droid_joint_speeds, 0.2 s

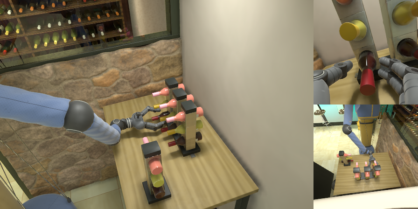R joints 67 12 -138 70 56 -62 -162, 970 -12 75, 99 6 -11, 2 -93 -37, 60, tips 0 -42 177, 15 41 178, -15 41 178. Torso joints 924. Base. Camera 692 -1069 1010, 19 77 -61, 95 -30 -8

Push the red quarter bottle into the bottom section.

[-0.05, 0.02, -0.14, 0.23, 0.64, -0.06, -0.03, 0.60, 0.000, 0.000, 0.000, 0.000, 0.000, 0.000, 0.000, 0.000, 0.000, 0.000, 0.000, 0.000, 0.00]
